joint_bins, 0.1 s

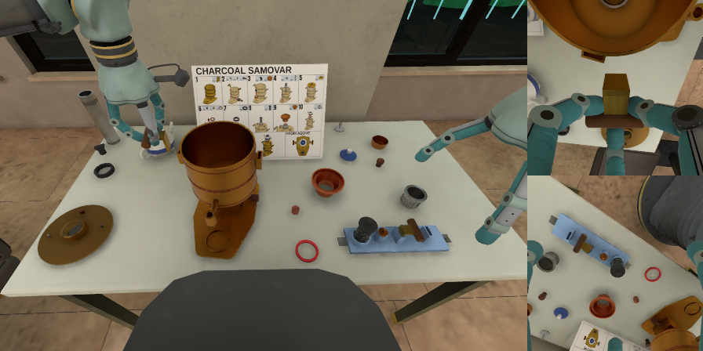R joints 127 67 -93 129 -107 132 103, 312 -311 312, 0 0 -100, -7 100 0, 142, tips 0 -82 147, 71 41 147, -71 41 147. L joints 116 40 -103 97 -109 115 -124, 498 226 269, 0 3 -100, -77 -63 -2, 23, tips 0 20 146, 18 -9 146, -16 -9 146. Torso joints 256. Base. Camera 104 -2 571, 67 -1 -74, -2 -100 0

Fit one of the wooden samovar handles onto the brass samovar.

128 128 128 128 128 128 128 255 128 128 128 128 128 128 128 128 128 128 125 126 122 129 127 114 15 128 128 128 128 128 128 128 128 128 128 128 128 128
